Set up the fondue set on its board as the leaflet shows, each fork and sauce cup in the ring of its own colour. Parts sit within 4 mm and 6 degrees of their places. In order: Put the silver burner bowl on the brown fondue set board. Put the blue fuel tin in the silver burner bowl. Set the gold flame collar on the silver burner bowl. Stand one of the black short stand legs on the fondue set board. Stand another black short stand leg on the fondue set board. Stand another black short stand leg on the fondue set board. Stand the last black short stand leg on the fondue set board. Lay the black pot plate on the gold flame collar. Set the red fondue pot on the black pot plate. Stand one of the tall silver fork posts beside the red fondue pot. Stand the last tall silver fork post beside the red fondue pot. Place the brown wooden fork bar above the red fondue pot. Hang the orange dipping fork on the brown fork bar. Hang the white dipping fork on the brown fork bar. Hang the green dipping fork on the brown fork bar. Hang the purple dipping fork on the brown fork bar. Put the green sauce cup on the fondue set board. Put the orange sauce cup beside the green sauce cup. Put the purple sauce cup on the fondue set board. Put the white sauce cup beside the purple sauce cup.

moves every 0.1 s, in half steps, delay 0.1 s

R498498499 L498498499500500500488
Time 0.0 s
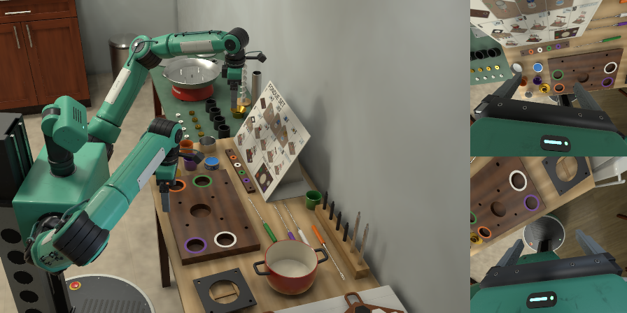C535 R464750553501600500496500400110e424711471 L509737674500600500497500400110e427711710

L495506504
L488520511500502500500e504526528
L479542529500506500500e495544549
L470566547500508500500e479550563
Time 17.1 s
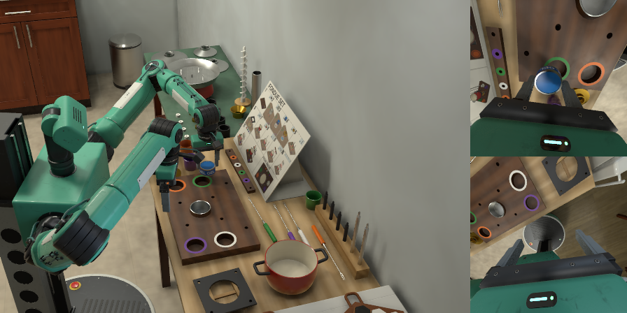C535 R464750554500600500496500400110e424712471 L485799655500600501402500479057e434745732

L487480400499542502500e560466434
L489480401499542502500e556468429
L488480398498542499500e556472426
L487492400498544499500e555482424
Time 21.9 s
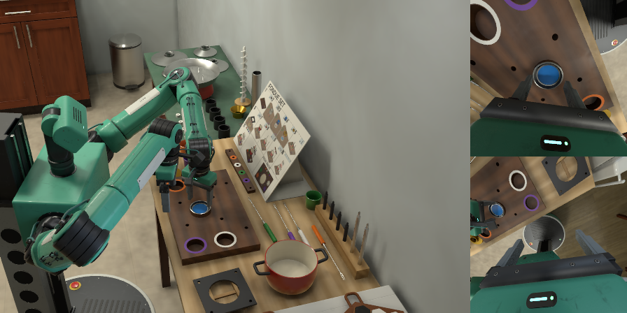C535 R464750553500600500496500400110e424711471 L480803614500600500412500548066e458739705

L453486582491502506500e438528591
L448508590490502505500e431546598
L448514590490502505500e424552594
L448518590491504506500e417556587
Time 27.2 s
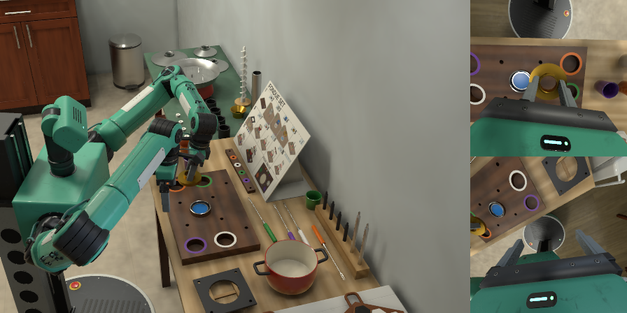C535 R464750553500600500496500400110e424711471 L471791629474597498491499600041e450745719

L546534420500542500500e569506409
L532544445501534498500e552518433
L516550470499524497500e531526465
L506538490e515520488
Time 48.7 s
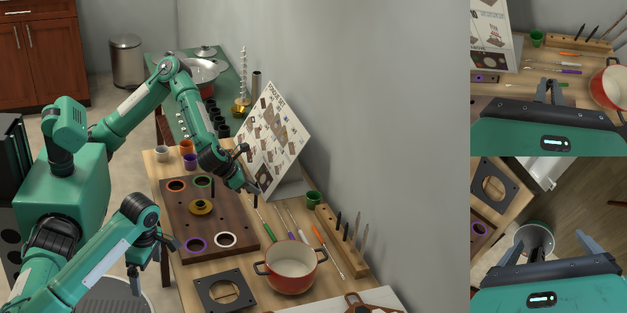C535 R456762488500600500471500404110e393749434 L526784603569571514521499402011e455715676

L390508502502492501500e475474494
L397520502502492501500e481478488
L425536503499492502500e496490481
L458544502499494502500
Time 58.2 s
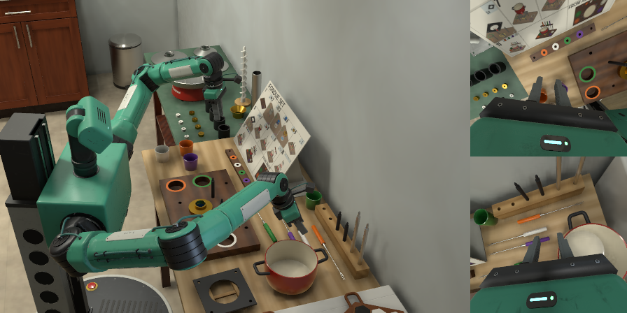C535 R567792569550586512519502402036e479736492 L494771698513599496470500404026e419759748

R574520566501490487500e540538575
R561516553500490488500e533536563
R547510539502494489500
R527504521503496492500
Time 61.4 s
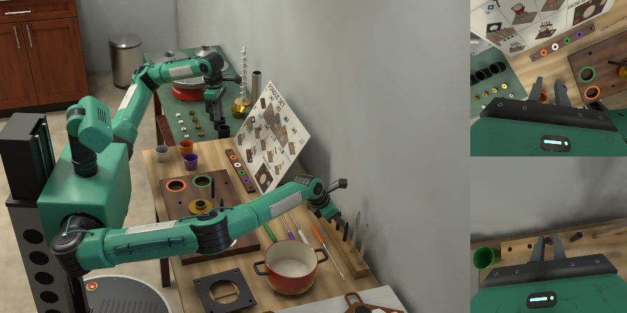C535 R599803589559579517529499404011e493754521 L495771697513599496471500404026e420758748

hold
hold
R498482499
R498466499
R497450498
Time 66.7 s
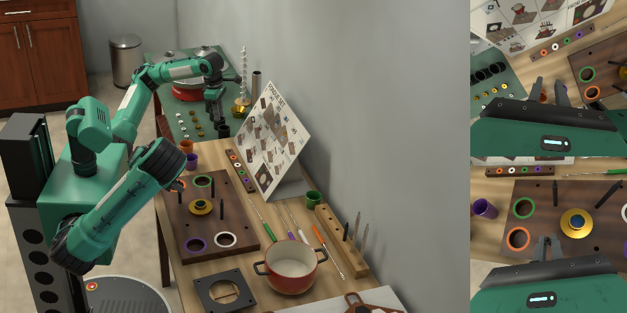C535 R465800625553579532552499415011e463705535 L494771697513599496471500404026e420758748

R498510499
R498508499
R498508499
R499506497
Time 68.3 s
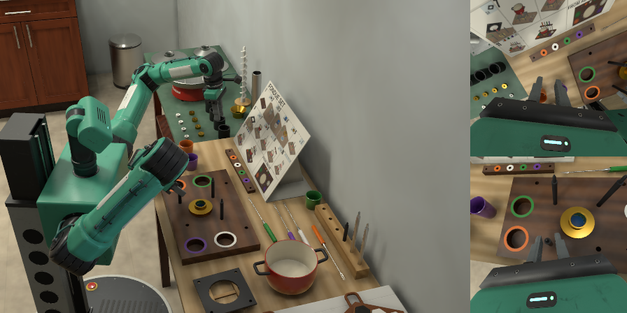C535 R465802625553578532552499415026e464706537 L495771697513599496471500404026e420758748

R503416499
R510396499e475478446
R515392498500502500500e476480447
R526392493e483488449
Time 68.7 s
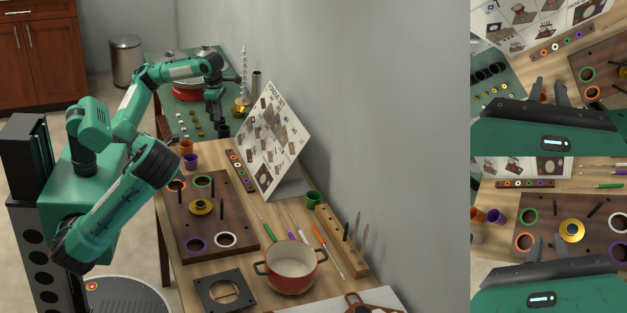C535 R467783625553578532552499415026e459702527 L494771697513599496471500404026e420758748

R537396490500504500500e490496451
R553406484500506500500e497504456
R567420476500508500510e502508459
R581438468501510498500e509512463
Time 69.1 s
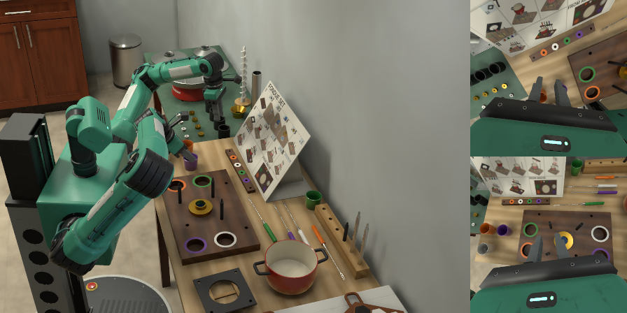C535 R476762622554579530549499413026e457701516 L494771697513599496471500404026e420758748

R593460461501512498500e516518467
R601484460501512498500e521524471
R602500458501512498500e524526477
R599514456500512500500e526528481
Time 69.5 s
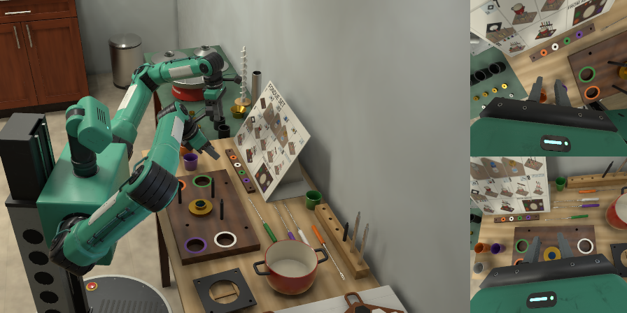C535 R497755614556579525541500409036e460705508 L495771697513599496471500404026e420758748

R598524457498512499500
R595534458499512497500
R594540460501512498500
R590542458501512498500
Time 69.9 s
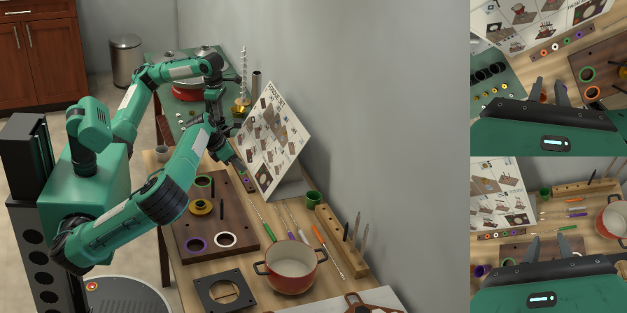C535 R519762605559579520533499406036e466711504 L495771697513599496471500404026e420758748

R590546458500512500500e528534494
R589548459500512500500e527534498
R588548461501510498500e529536499
R589550459501510498500
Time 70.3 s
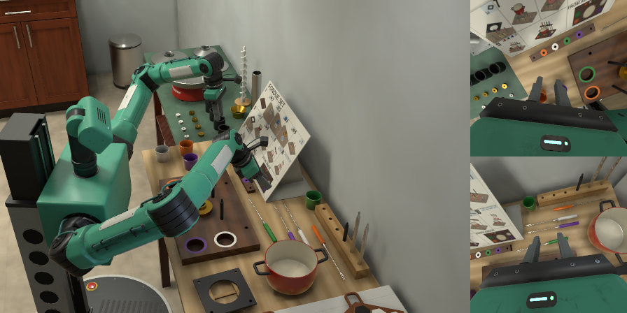C535 R540772596560579514524499403036e472719502 L494771697513599496471500404026e420758748

R587548460500512500500
R588548461498512499500
R589550459499512497500
R589550459501510498500
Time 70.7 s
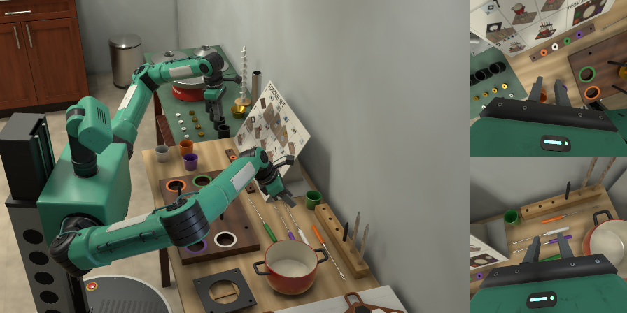C535 R560784588561579509516499401036e479728503 L495771697513599496471500404026e420758748

R588548458501510498500
R587548460500512500500e529544525
R588548461500512500500
R579536469501510498500
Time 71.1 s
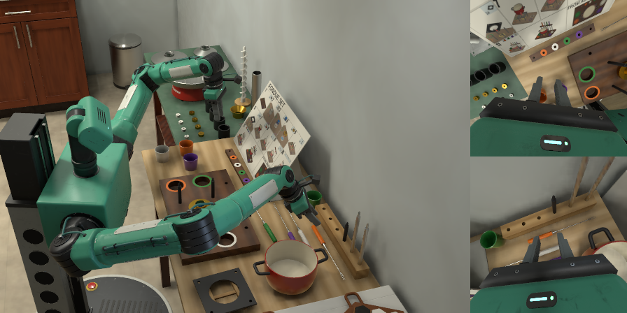C535 R580795579561579504508499400036e485738506 L495771697513599496471500404026e420758748

R563522476501508498500
R537502486
R514488497499502497500
R499486502
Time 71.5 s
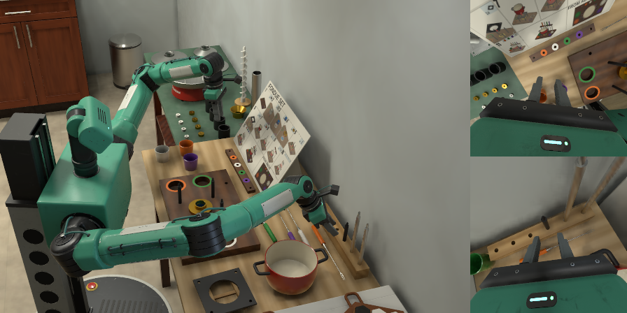C535 R592799574561579501503499400036e489746511 L495771697513599496471500404026e420758748

R497492501
hold
hold
R500500500
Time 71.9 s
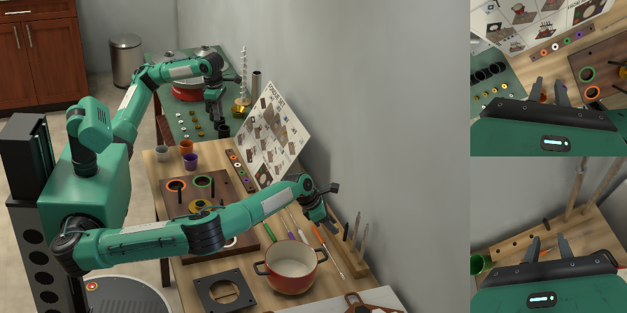C535 R592798575562578501503499400036e489745512 L495771697513599496471500404026e420758748

R513506499
R529512499502500501500
R542518501
R544520502
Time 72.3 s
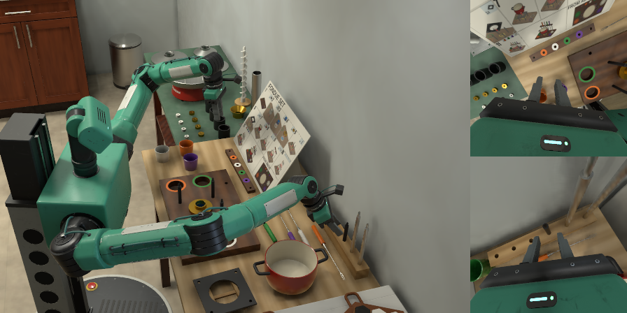C535 R596800575562579501503499400036e491748514 L494771697513599496471500404026e420758748

R532514501
R517506499
R506500499
hold
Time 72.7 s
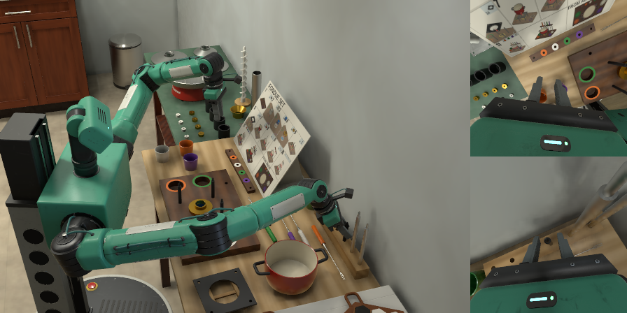C535 R603803575561579501503499400036e493754520 L495771697513599496471500404026e420758748

hold
R497498498500500500464
hold
hold
hold
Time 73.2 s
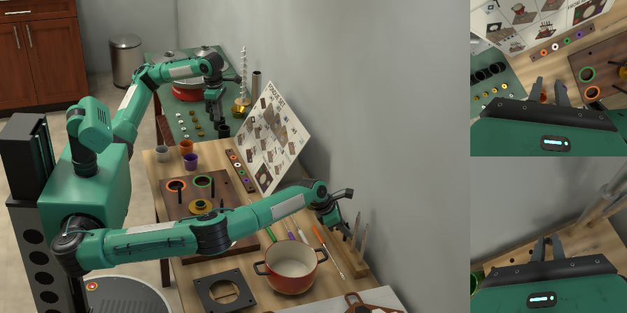C535 R603803575561579501503499400011e493754520 L495771697513599496471500404026e420758748

hold
hold
R499482497
R499464497
R498448499
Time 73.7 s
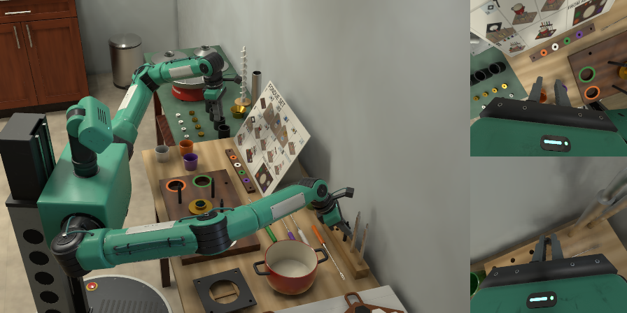C535 R603801575561579501503499400011e493754521 L495771697513599496471500404026e420758748

R493442500
R469434504
R440436505
R415456508
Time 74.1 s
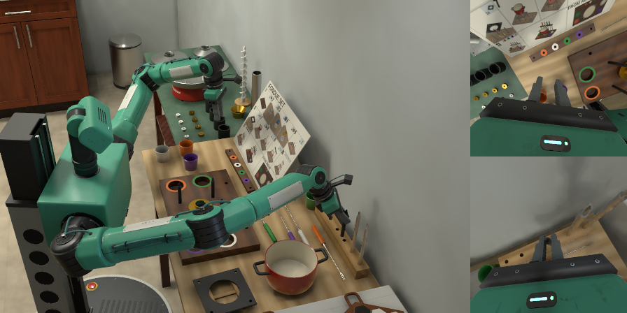C535 R599789576562579501503499400011e491748520 L495771697513599496471500404026e420758748

R395480512e468444449
R389496515
R387498514
R387500514
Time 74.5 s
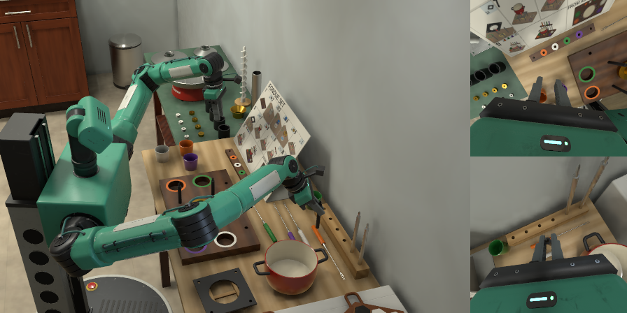C535 R577785579562578501503499400011e484735509 L494771697513599496471500404026e420758748

R387500514
R389500515e471464482
R389498515e471464486
R387498514e473466490
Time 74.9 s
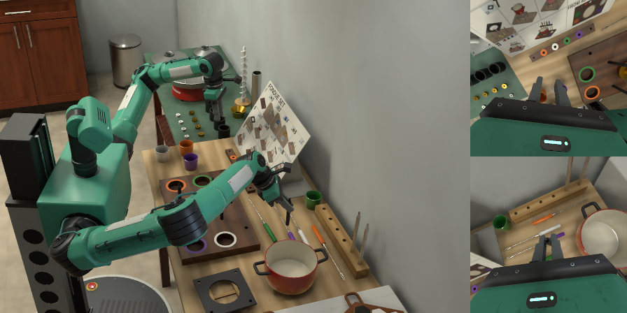C535 R553785583562578501503500400011e477727502 L495771697513599496471500404026e420758748

R387500514e475470494
R390500513e475470498
R390500513
R389498515
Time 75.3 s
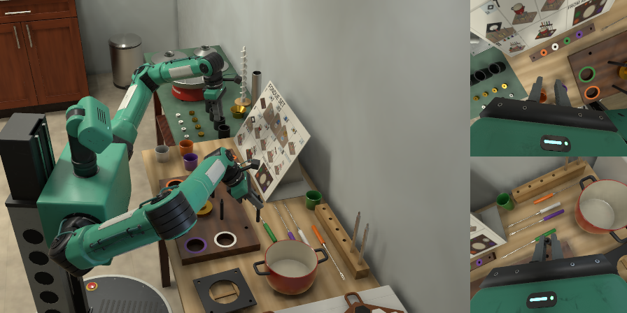C535 R529785587562578502503500400011e471719499 L495771697513599496471500404026e420758748

R387498514
R387498514e476466520
R389500515e474464526
R388500517
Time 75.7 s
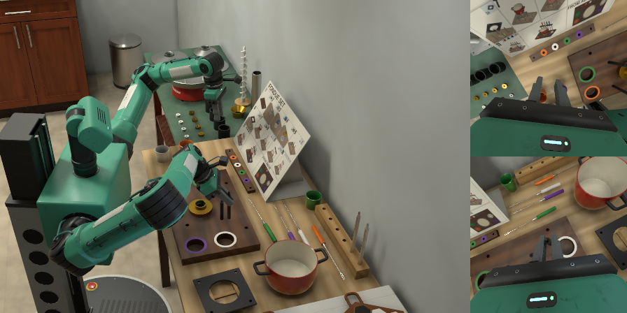C535 R506784590562578502503500400011e465712501 L495771697513599496471500404026e420758748

R389502515
R392508515
R397520513e480472551
R425534510
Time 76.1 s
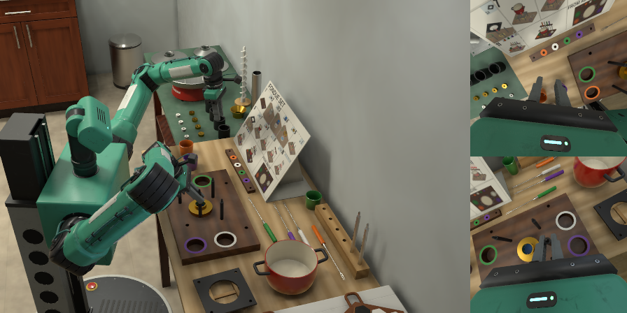C535 R482786594562578502503500400011e460705508 L494771697513599496471500404026e420758748

R456544506
R480538502
R492524497
R497508498
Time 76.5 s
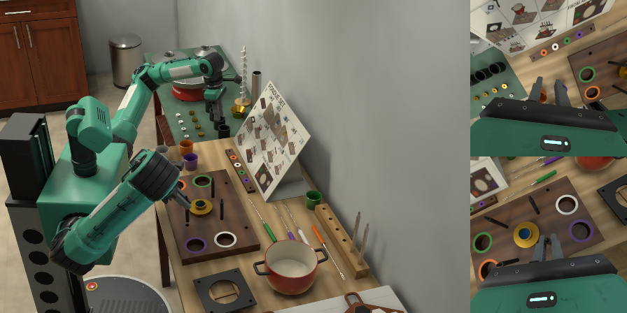C535 R474794595562579502503500400011e460703516 L495771697513599496471500404026e420758748

hold
R498498499
hold
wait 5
R498502499
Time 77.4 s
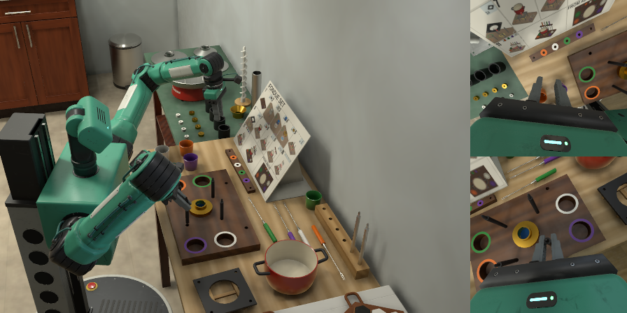C535 R474795595561579502503500400011e460704517 L495771697513599496471500404026e420758748

R497506498
R497508498
R497508498
R497510498
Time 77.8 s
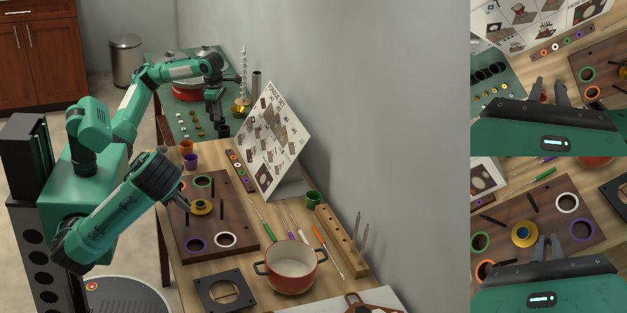C535 R474796595561579502503500400011e461704518 L495771697513599496471500404026e420758748

R498510499
R498510499
R498510499
R498508499
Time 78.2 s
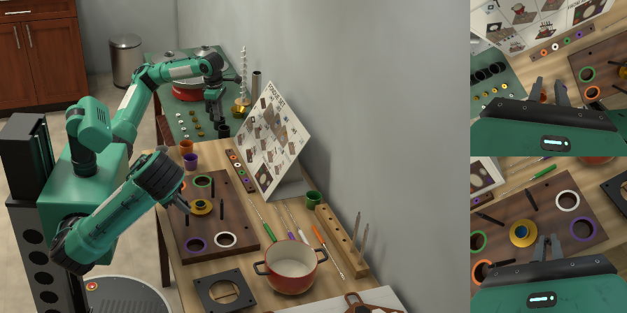C535 R474799595562579502503500400011e462705519 L495771697513599496471500404026e420758748

R497508498
R497510498
R498510499
R498510499
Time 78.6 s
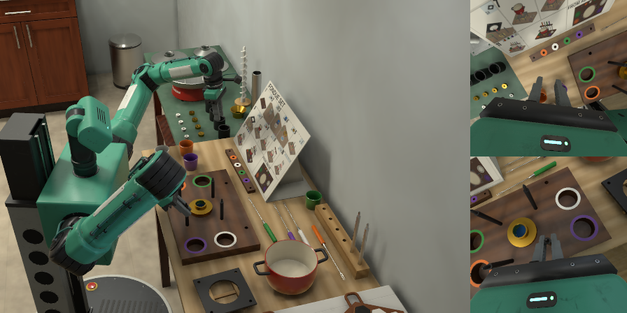C535 R474801595562579502503500400011e463706521 L495771697513599496471500404026e420758748

R498510499
R498508499e500500512
R498504499e497498508
hold
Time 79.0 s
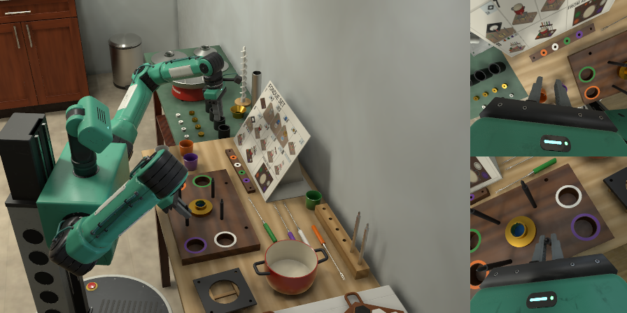C535 R474803595562579502503500400011e464706523 L495771697513599496471500404026e420758748

hold
hold
R498498499
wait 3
R498498499501500498515
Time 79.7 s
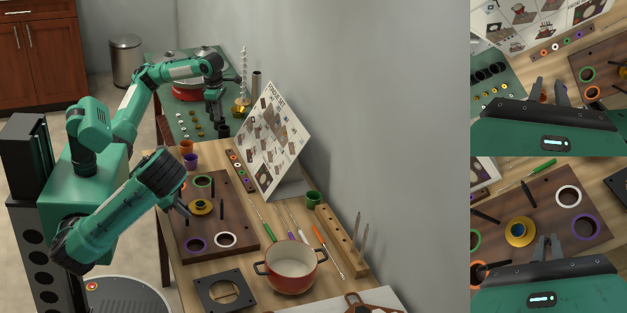C535 R474803595561579502503500400011e464706523 L495771697513599496471500404026e420758748

hold
R498500499500500500500
hold
R498492496
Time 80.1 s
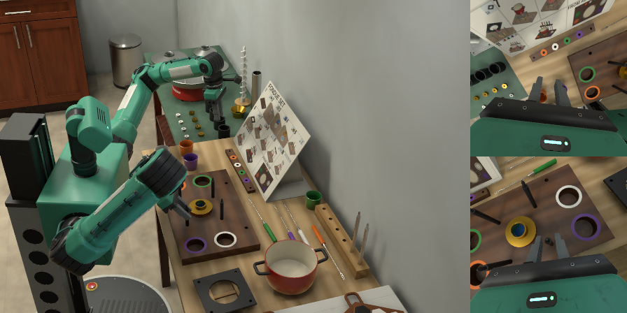C535 R474803595562579502503500400026e464706523 L494771697513599496471500404026e420758748

R498478496
R498456496
R499424497
R500400496499500502500e462478441
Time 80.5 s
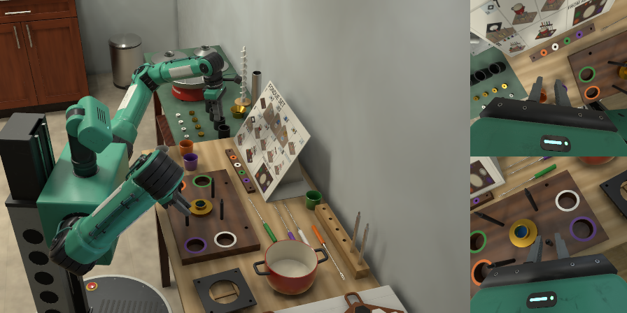C535 R474797595562579502503500400026e462705520 L495771697513599496471500404026e420758748

R503394488498498506500e463484432
R509398478497496512526
R518408457496494521500
R525436438494490532500
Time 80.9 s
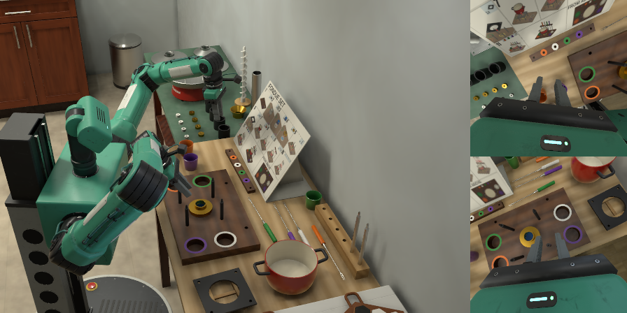C535 R475774591556583502505499400038e455702504 L494771697514599496471500404026e420758748

R534480420492488540500e521562407
R538522413491488544500e529572417
R534550415491488544500e532578430
R531564420492486540500e530578441
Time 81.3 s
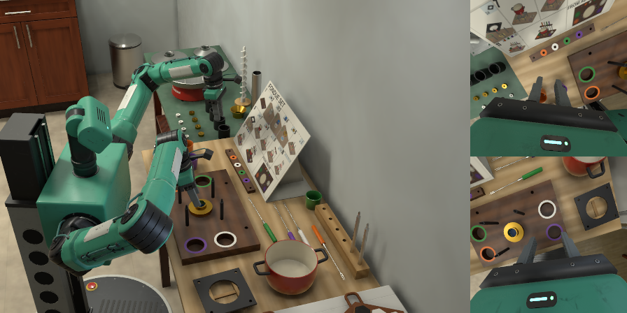C535 R483773574528596501515496401052e458714484 L495771697513599496471500404026e420758748

R528570425491488537500e526574450
R527574427492490535500e524570458
R527574427492490535500e521566466
R527574427492488535500e519564470
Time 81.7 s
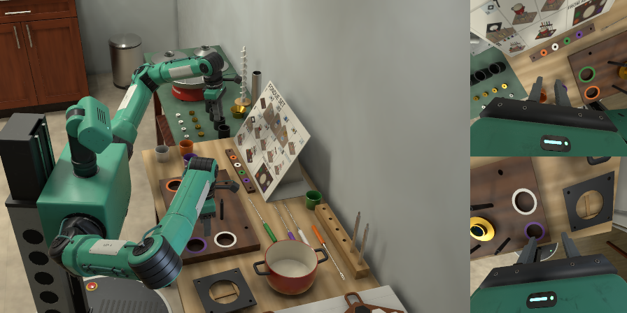C535 R490789558500600496525496403052e464731472 L495771697514599496471500404026e420758748

R528574430493488533500e518562476
R527568434492490531500e518556486
R520554446494492525500e515546491
R514538459495494518500e510530495
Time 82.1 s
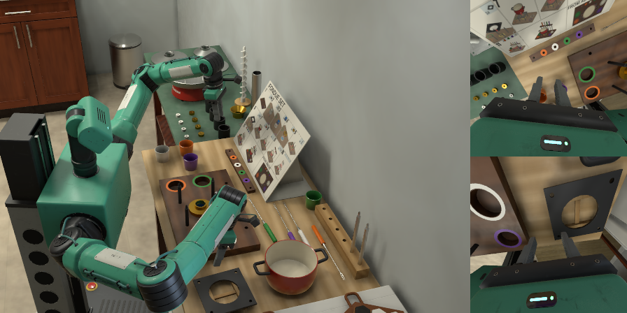C535 R496805543475596490534499406052e468744466 L495771697513599496471500404026e420758748

R508522476498498511500
R505510489500498504500
R500502496
hold
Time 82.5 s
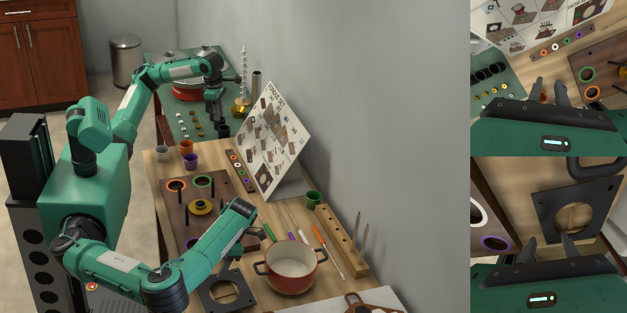C535 R498809539468594488536500407052e469749465 L494771697513599496471500404026e420758748

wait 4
R498500499
hold
hold
R498514499
R498532499
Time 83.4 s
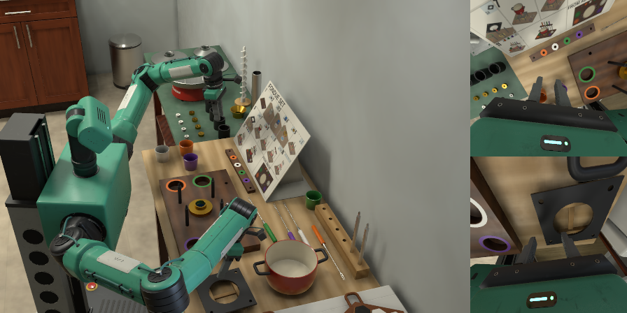C535 R498810539468594488536500407052e469749465 L495771697513599496471500404026e420758748

R498546499500502500500
R498548499e510518504
R498536499
R500518500
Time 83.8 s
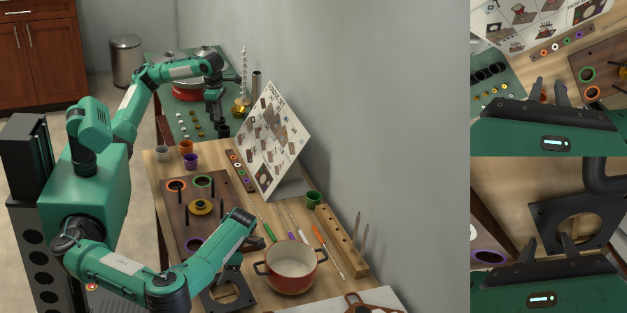C535 R498819539468594488535500406052e471753465 L495771697513599496471500404026e420758748

R498508499
hold
hold
R499498497500500500460
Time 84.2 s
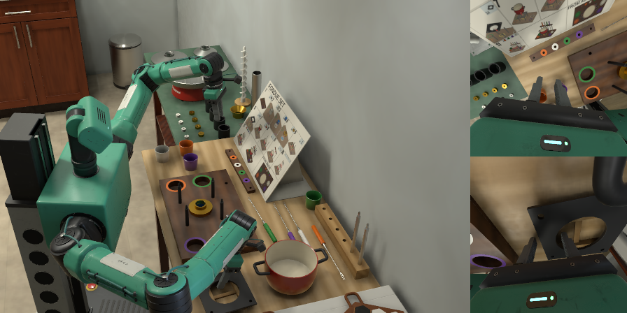C535 R498821539468594488535500406052e471754466 L495771697513599496471500404026e420758748

R499498497500500500460
R498498499500500500460
hold
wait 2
R498484499
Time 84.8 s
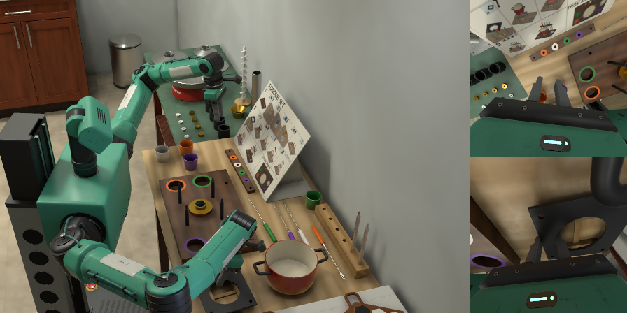C535 R498821539468594488535500406028e471754466 L495771697513599496471500404026e420758748

R498464499
R497434501
R497408505e490458508
R495394511e490448515
